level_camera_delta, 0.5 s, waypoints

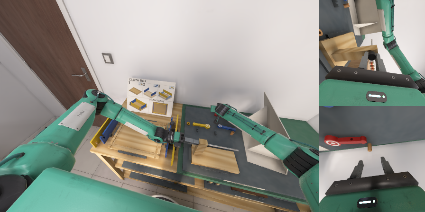R 463 611 621, 29 61 74, -95 10 29, 54. L 198 547 289, 98 2 -22, -4 -95 -31, 22. Base. Camera 719, 0 69 73, 100 0 0

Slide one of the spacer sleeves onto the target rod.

R512538523500520513500 L499500500500500500478 B500500500
